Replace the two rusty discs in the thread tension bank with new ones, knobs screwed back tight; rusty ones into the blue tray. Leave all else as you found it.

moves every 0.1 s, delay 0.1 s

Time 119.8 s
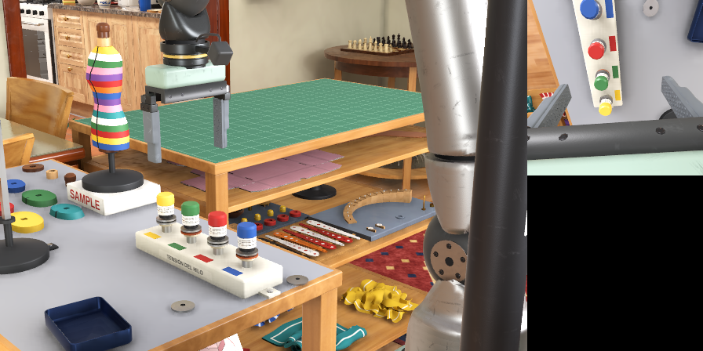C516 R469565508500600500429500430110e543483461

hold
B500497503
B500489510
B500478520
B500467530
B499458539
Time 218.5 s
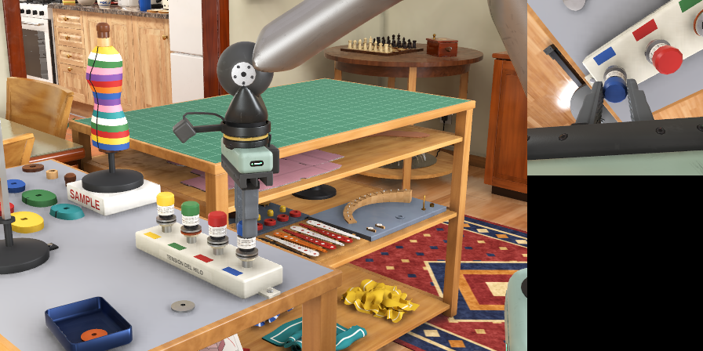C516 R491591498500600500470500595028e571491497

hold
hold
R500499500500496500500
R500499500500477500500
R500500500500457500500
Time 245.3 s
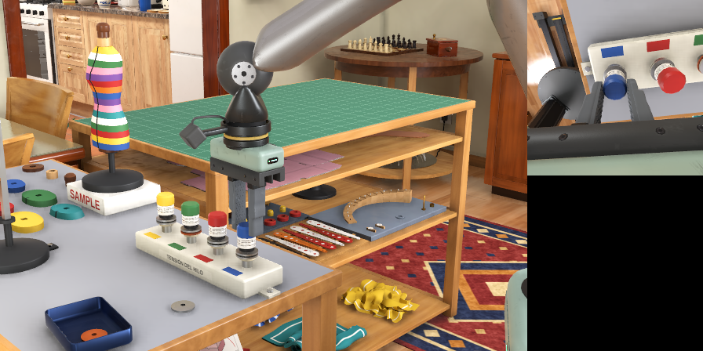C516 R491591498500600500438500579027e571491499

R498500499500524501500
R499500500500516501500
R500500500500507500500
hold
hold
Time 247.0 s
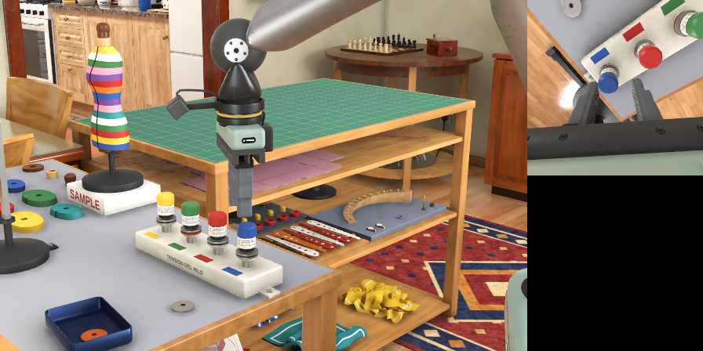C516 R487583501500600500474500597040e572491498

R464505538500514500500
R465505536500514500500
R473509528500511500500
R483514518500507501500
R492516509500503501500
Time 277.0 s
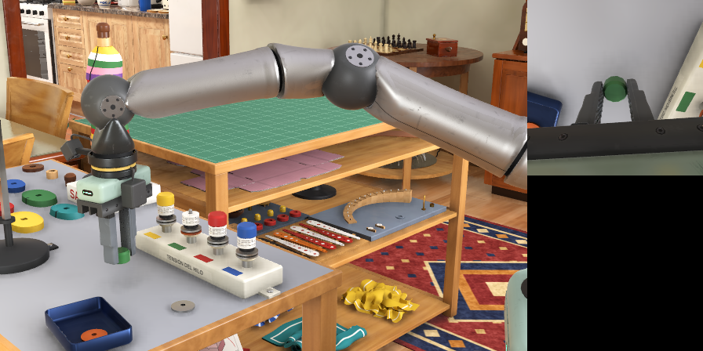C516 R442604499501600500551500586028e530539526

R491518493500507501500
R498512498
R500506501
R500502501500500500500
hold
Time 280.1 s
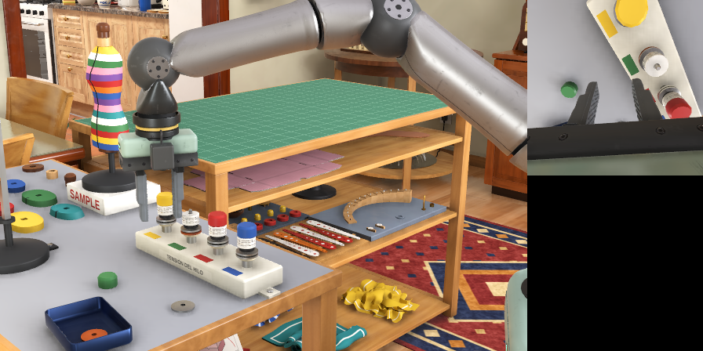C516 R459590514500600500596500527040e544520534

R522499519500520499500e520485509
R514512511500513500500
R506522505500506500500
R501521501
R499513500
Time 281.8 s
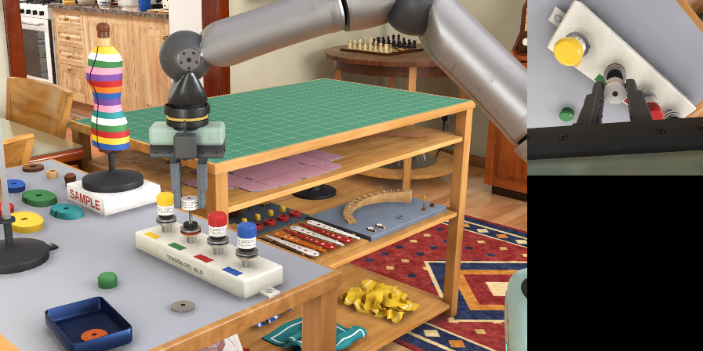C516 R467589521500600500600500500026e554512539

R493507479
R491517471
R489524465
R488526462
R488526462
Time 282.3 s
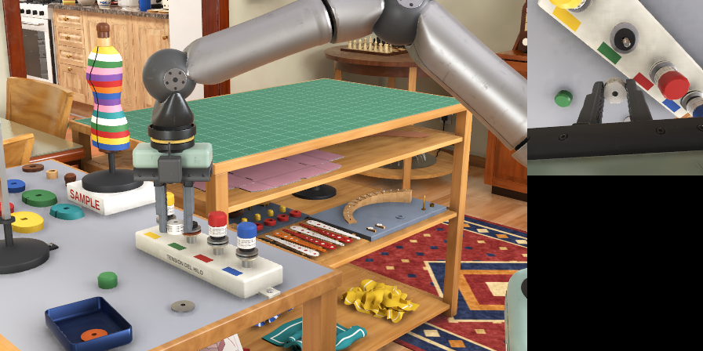C516 R463596506500600500600500500026e548516533

R489525465e480517486
R492523473
R495522483
R498517492
R499512498
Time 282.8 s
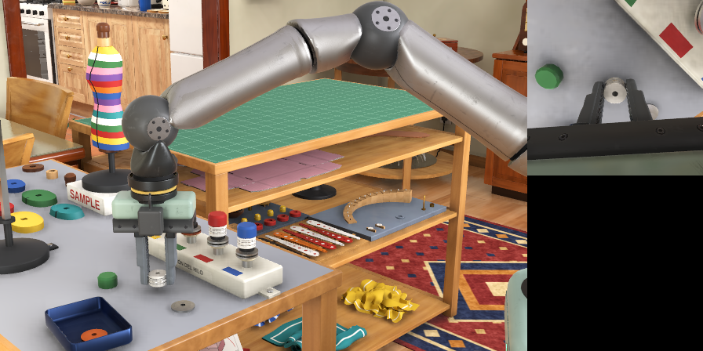C516 R459609491500600500600500500026e538524526

R500507501
R500502500
hold
hold
R500501500500500500513
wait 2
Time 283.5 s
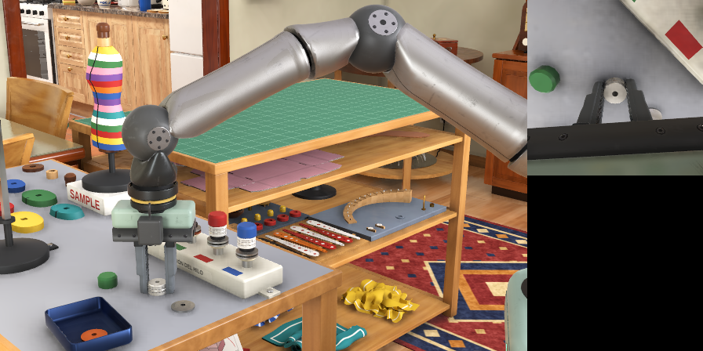C516 R459612491500600500600500500037e537525526

hold
R500494500
R500485500
R501479503
R503479509
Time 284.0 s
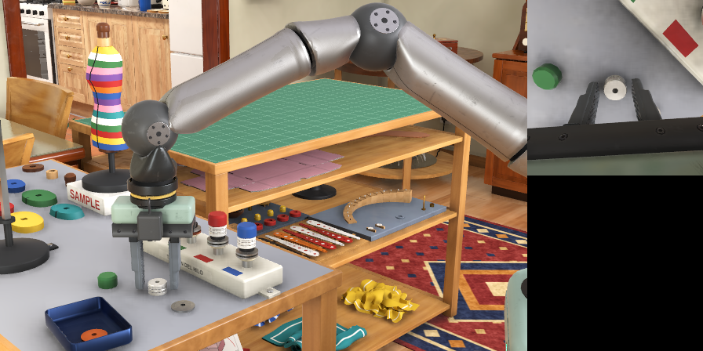C516 R458609491500600500600500500039e538524526

R505479518
R509480528
R511479535500500500497
R512478538e520489520
R512478538
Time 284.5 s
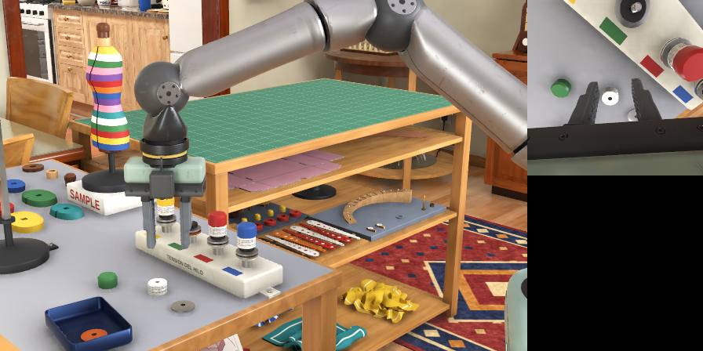C516 R462597503499600500600501500036e546517531

R511481536
R509487528
R506498520
R504508511
R501518504
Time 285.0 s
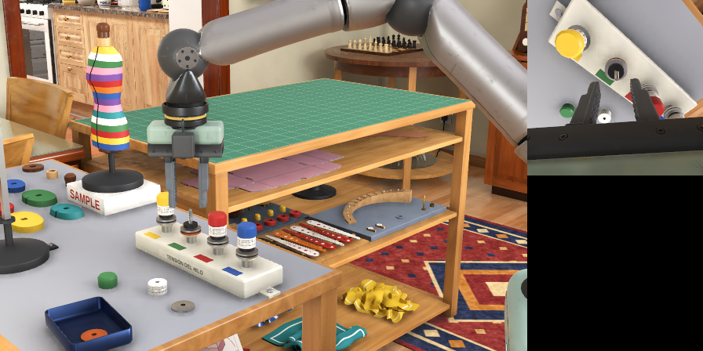C516 R467589520499600500600501500036e554513539

R500520501
R500516500
R500509500
R500504500
R500502500
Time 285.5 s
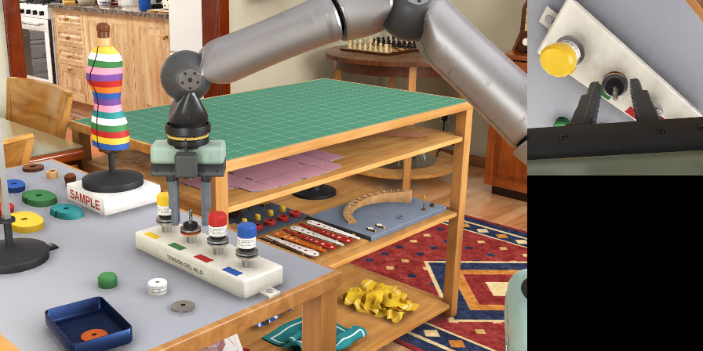C516 R467597522500600500600500500036e553515540

R500501500500500500464
hold
hold
hold
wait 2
R500493500
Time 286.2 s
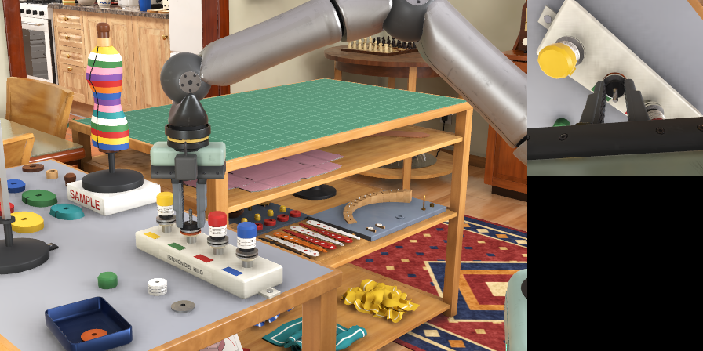C516 R467598522500600500600500500022e553515540

R500486500
R500481499
R499479499
R494480499
R487486498
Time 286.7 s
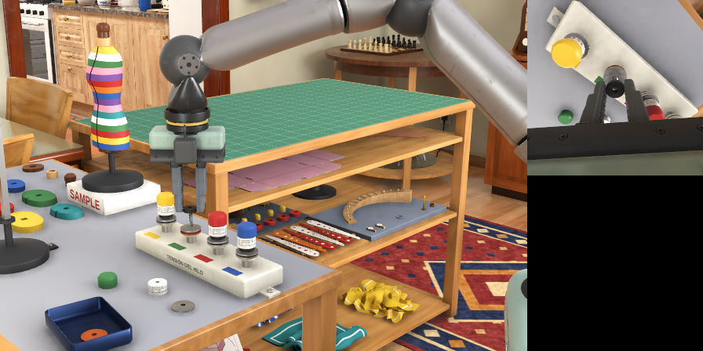C516 R467590521500600500600500500022e554513539

R480501496
R474513495
R467521494
R464525494500500500500
R465528494
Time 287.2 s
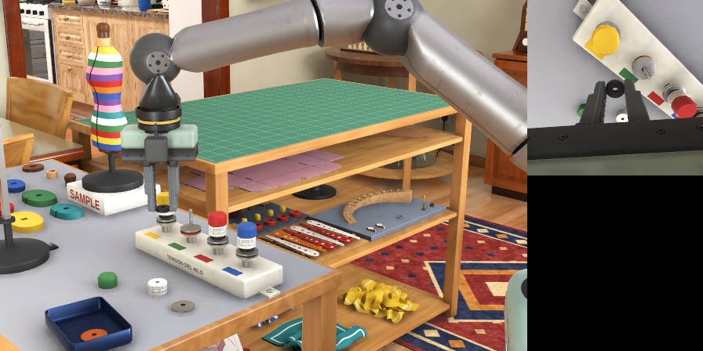C516 R455592519500600500600500500022e543522534

R469530494
R478531496
R488531498
R495522499
R499514500
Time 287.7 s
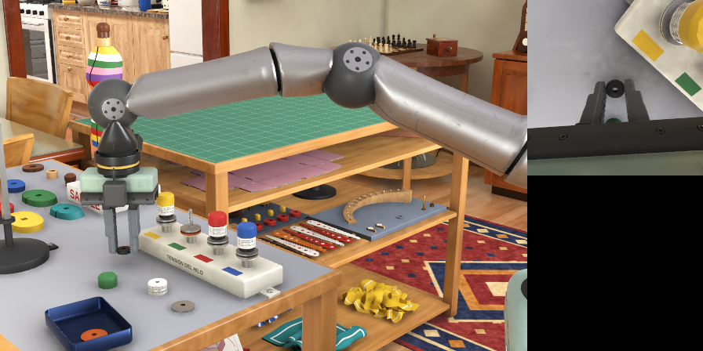C516 R441608516500600500600500500022e530540527

Re500504506
R500502501
hold
hold
R500501499500500500513
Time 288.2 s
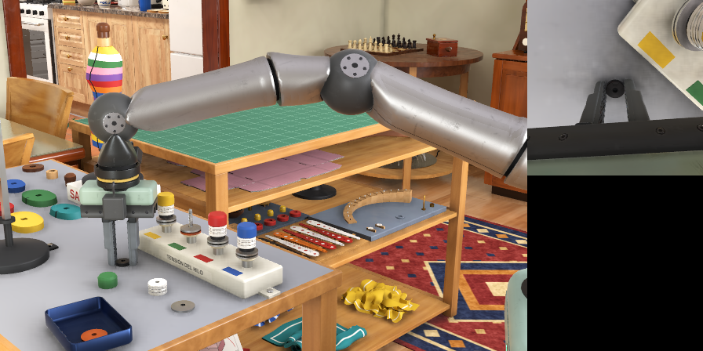C516 R441612516500600500600500500022e530542529

hold
hold
R500500500
R500497500
R500492500
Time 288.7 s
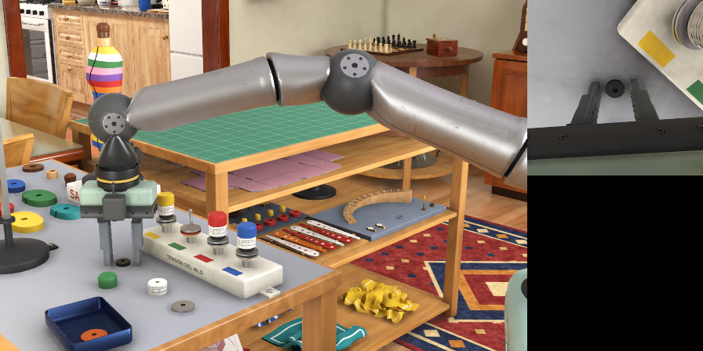C516 R441612516500600500600500500035e530542529

R501483501
R504472501
R511465502500500500503
R520464504
R529468506
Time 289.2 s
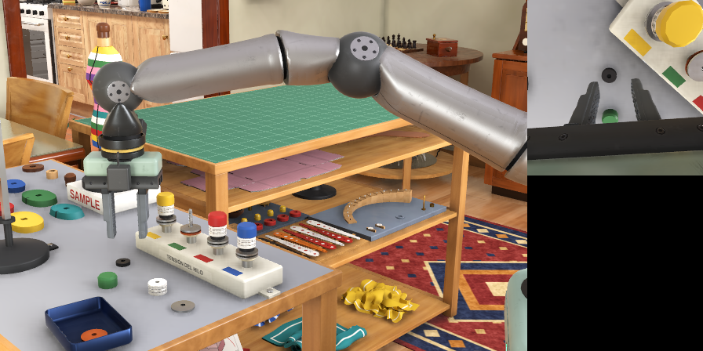C516 R444598517500600500600500500038e533535529

R536475507
R538481507500500499504
R534484506
R527493505
R521507504
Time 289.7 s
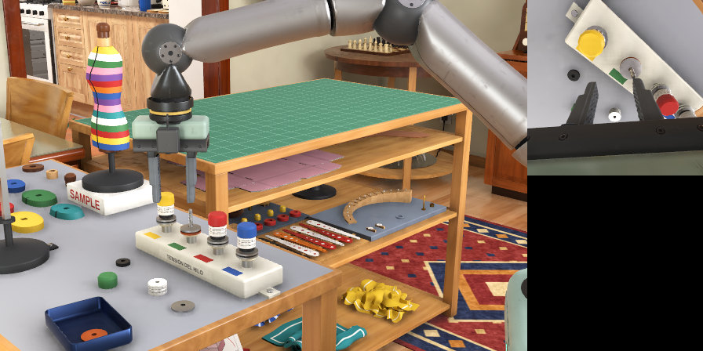C516 R463586521500600500600500500042e549516536

R512518502
R505524501
R501524500e496508507
R500518500
R500511500
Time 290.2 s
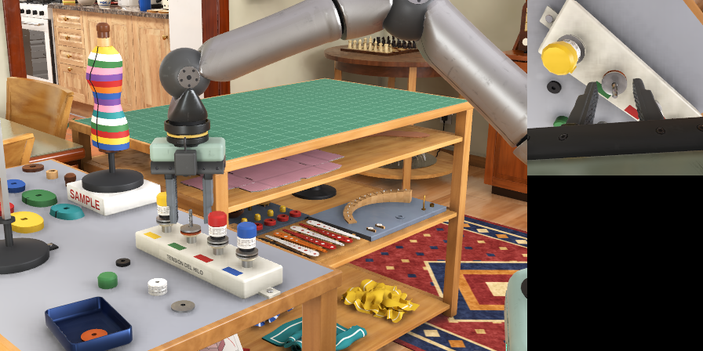C516 R467597522500600500600500500042e553514540

R500505500
hold
R500500500500500501460
R500500500500500500460
R500500500500500500490
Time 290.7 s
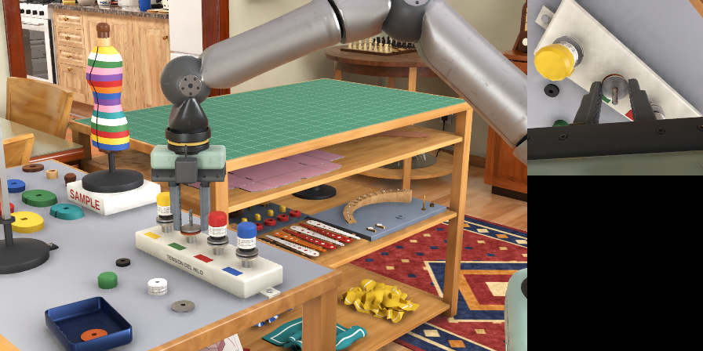C516 R468599522500600500600500500031e552515541

R499501500500500500490
R500500500500500500490
hold
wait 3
R500492500
R500484500
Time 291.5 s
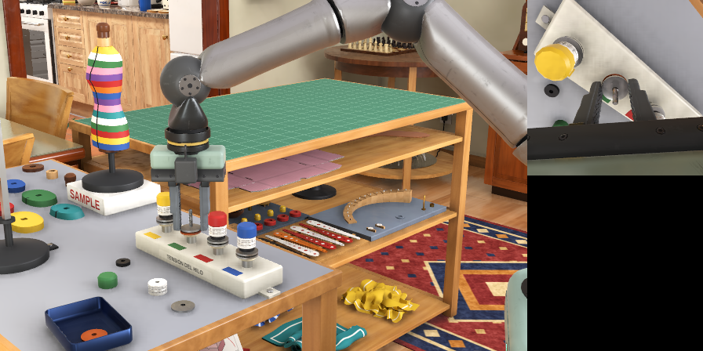C516 R467599522500600500600500500031e552515541

R500478500
R499476499
R495481495
R489492489
R483511484
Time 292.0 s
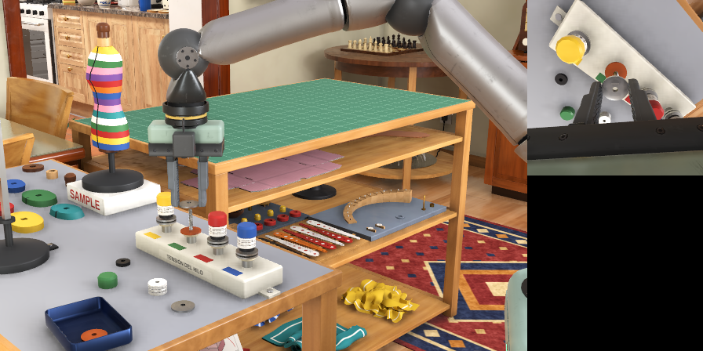C516 R467588521500600500600500500031e554513538

R479526480
R475534476
R475536475
R480534480
R486529488
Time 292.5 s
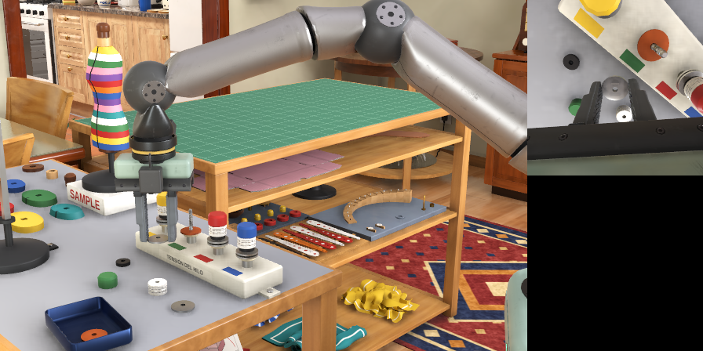C516 R455601509501600500600499500031e540524531

R493521494
R498514498e497508503
R501506500
hold
R500501500
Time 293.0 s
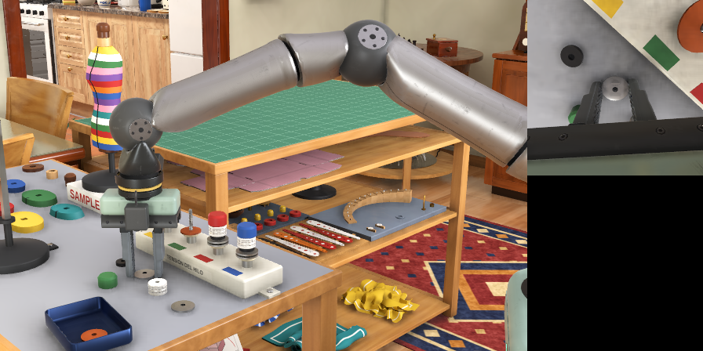C516 R451612505500600500600500500031e535531530

hold
R500501500500500500512
hold
R500499500
R500495500
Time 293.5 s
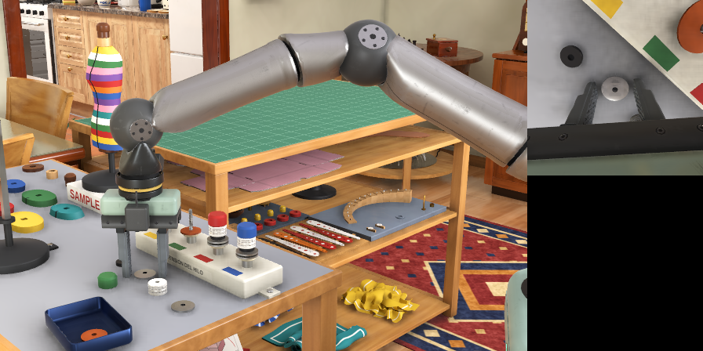C516 R451612505500600500600500500043e535531530

R500489501
R503476504
R508466508
R517463516
R524466523
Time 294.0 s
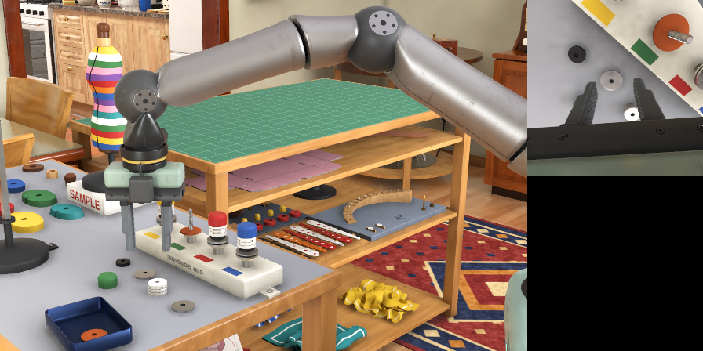C516 R454600508500600500600500500043e539526530

R527469525
R525475523
R519490519
R513506513
R507520507e503504510
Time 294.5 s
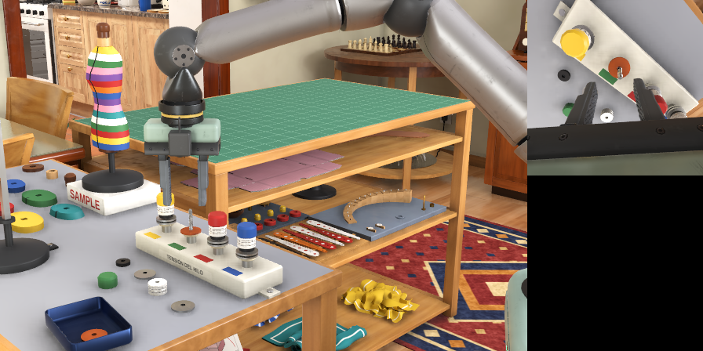C516 R466589520500600500600500500043e553513537

R503527503
R500524500
R500517499
R500510500
hold
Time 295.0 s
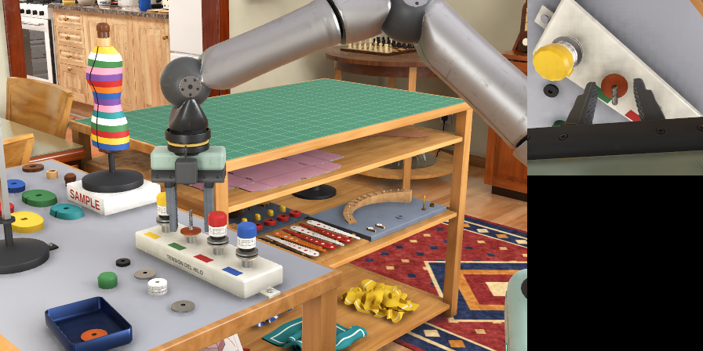C516 R468600522500600500600500500043e552516541

hold
R500500500500500500460
R500500500500500500460
R500500500500500500460
hold
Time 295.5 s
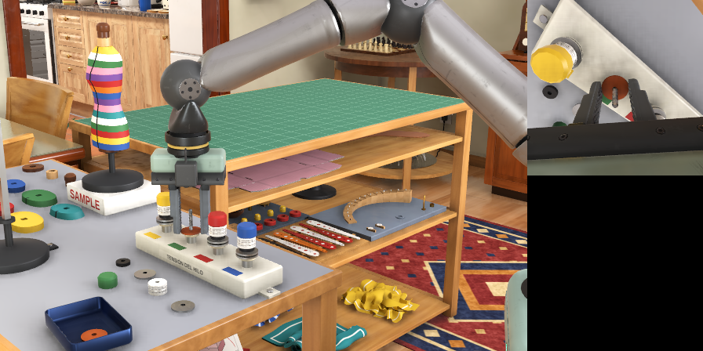C516 R467600522500600500600500500031e552516541

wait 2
R500491500
R500481500
R500475500
R499474499
R497479494
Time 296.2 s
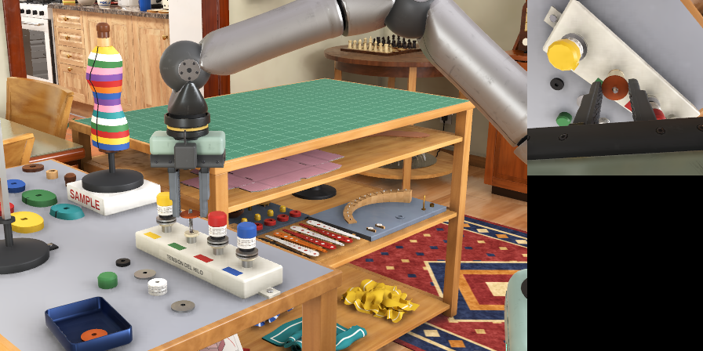C516 R467592522500600500600500500031e554514540

R494488487
R488498478500499500500
R483506470500498500500
R480510463500498500500
R478511459500498500500
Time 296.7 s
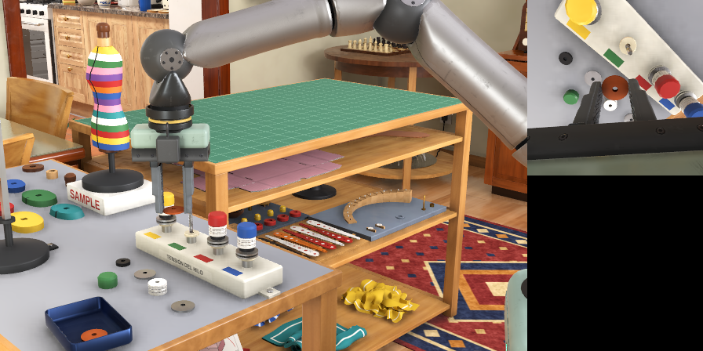C516 R461589510500600500600500502031e549515534

R477511457e473521477
R477511457500498500500
R477511458500498501500
R477511457500498501500
R477510457
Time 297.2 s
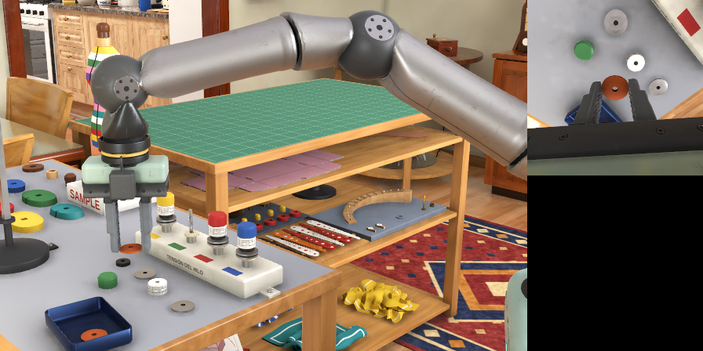C516 R449595486500600500600500506031e535526519

R477511458500498500500
R480510464
R484509470500499501500
R490510481500499501500
R494513491
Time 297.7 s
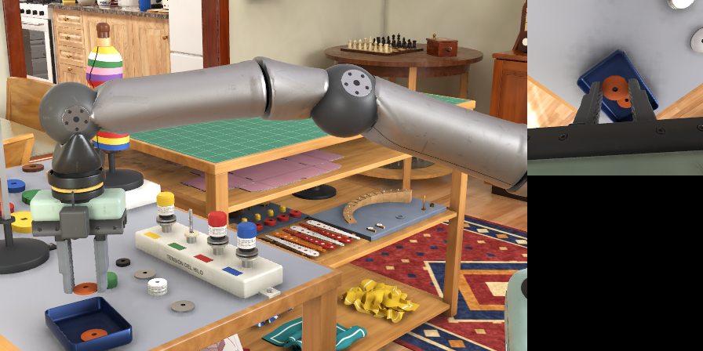C516 R439600466500600500600500508031e525543498

R497508497
hold
hold
hold
R500509501
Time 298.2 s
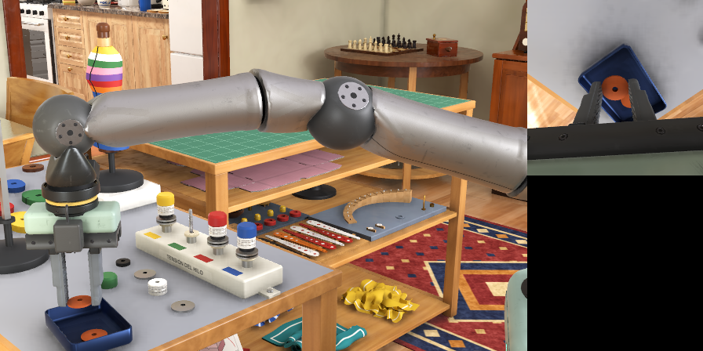C516 R438603464500600500600500509031e523547494

R499517502
R499519502
R500514500
R500508500
hold
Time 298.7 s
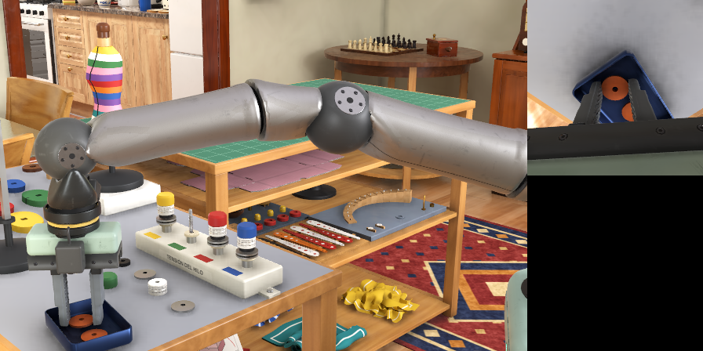C516 R438611465500600500600500509031e523548496

hold
hold
R500501500500500500510
R500501500500500500506
hold
hold
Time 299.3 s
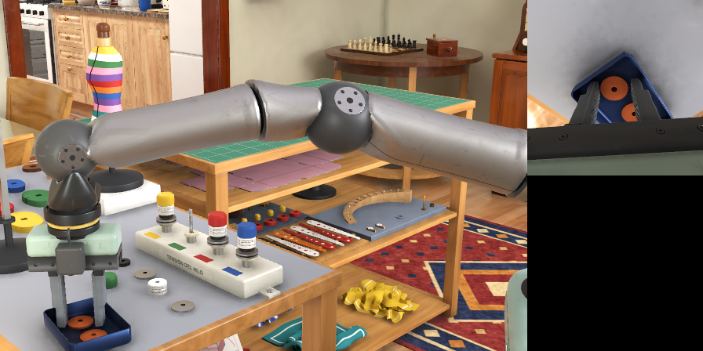C516 R438611465500600500600500509037e523548496

R500495500
R500485500
R504477501
R511476504500501500500
R519481509500502500503e512470526
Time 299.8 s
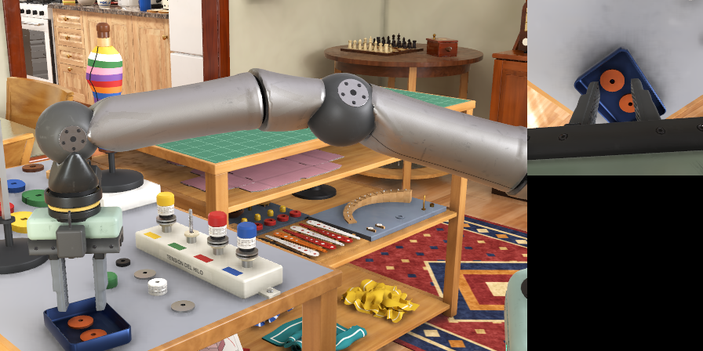C516 R439604465500600500600500509037e524546496

R529490512500502500500
R538496515500503500500
R545498517500504499500
R544499517500503499500
R538500514500502499500
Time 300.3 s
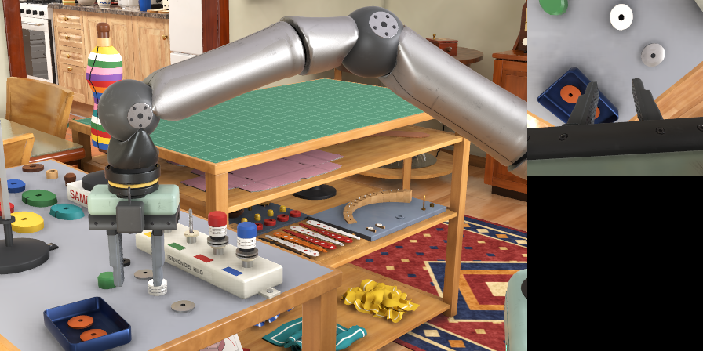C516 R458600474500600500600500503040e535525514

R527503510500502500503
R516508506
R507509503499501499500
hold
hold
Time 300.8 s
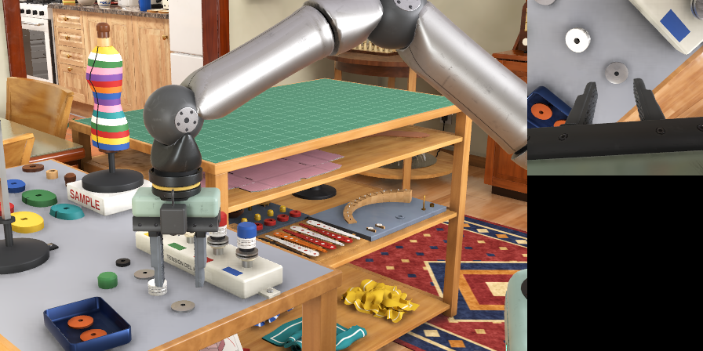C516 R469603478500600500600500500043e543516521

hold
R500500500
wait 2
R501509501
R501517502e496506505
R501520502e495508505
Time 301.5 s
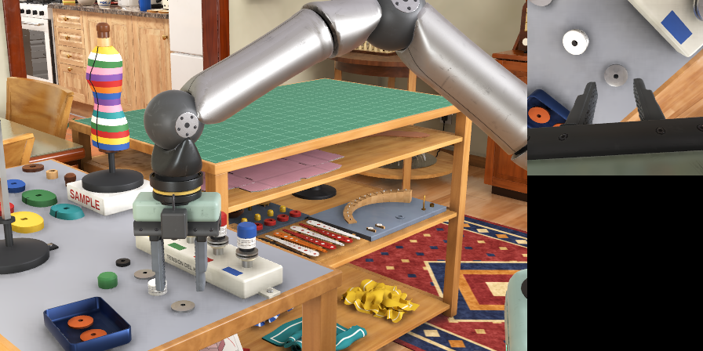C516 R469605478500600500600500500043e543516521

R501518502
R501512501
hold
hold
R500500500500500500460
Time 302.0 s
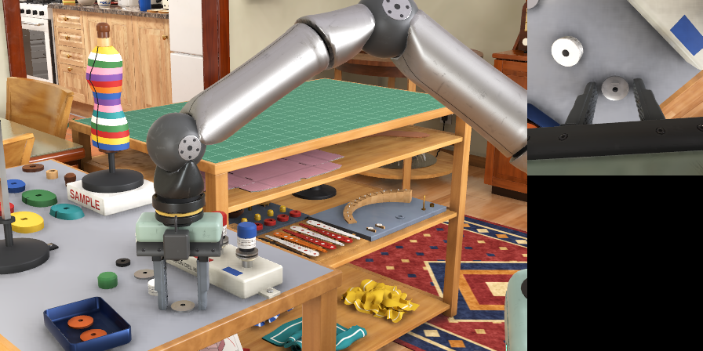C516 R469612479500600500600500500043e541519522

R500500500500500500460
R500500500500500500469
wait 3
R500497500
R500492500
R500480502
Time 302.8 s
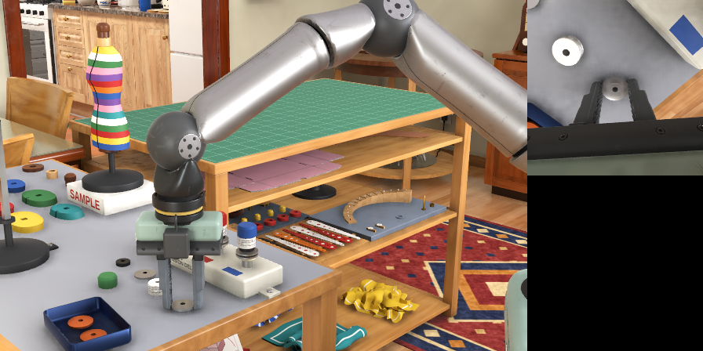C516 R469611479500600500600500500031e541519522

R500467507
R500461518
R499462530
R499468540
R499476547
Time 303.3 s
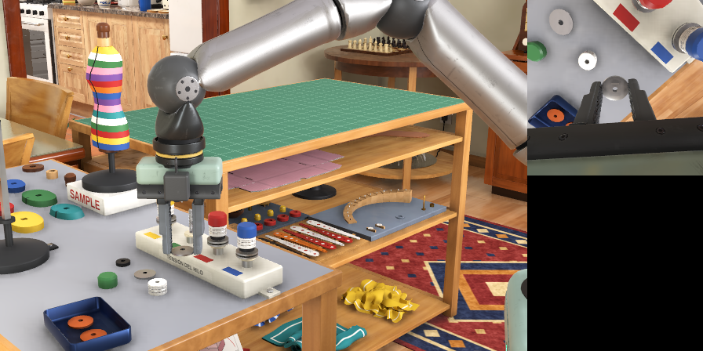C516 R469592489500600500600500500031e548512525

R498482550e512498521
R499484549e511500521
R499487547
R499493541
R499508528
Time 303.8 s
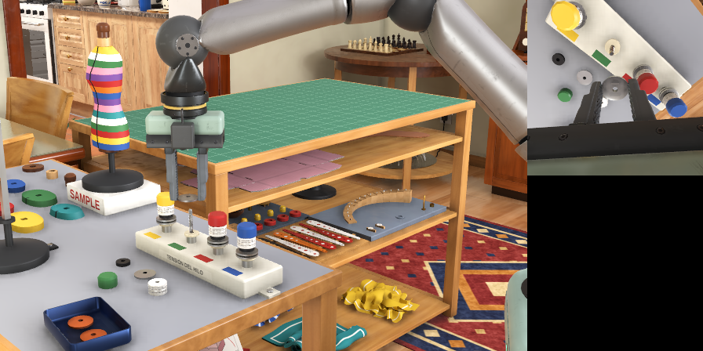C516 R468583515500600499600500500031e554511536

R500519516
R500516507
R500507502
R499502500
hold
